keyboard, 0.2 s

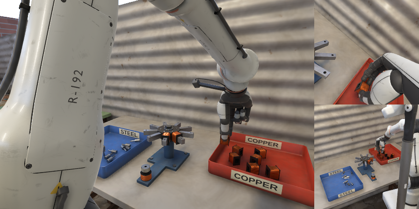R 252 276 617, -1 100 0, 42 0 91, 25, tips 22 43 176, 33 90 178, 9 89 178, -14 58 81, -31 59 73. Base. Camera 414, -1 24 97, 100 3 0

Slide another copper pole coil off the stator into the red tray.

> d46 f4 s6 e3 x15 ring 0 2 0
